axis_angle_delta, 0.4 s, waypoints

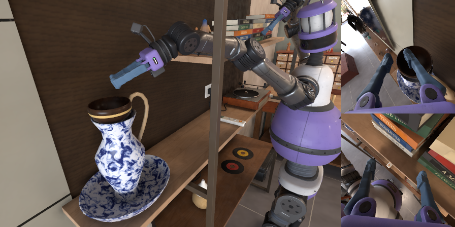R 286 -11 1525, 47 49 -73, 50 -83 -24, 100. L 389 932 1448, 48 76 -43, 85 -53 -1, 28. Camera -47 1244 1573, 59 -70 -40, -78 -63 -4

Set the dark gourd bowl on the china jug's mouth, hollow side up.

right position: 0.0 0.0 0.0
left position: 0.5 -1.9 2.7; rotation: 0.20 0.40 0.90 0.1
